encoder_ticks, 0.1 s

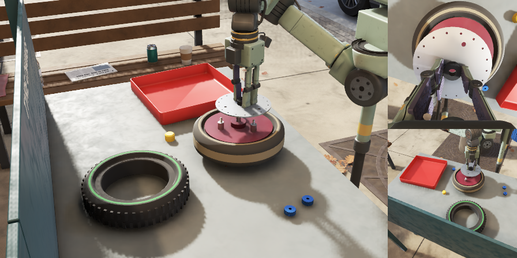R joints 63 116 -63 110 -56 104 -145, 610 5 1047, 0 0 -100, 38 -93 0, 29. Torso joints 599. Camera 1036 962 1547, -25 -83 -49, -95 31 -4
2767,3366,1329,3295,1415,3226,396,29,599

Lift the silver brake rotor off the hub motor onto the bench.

2719,3364,1357,3340,1436,3223,496,0,600
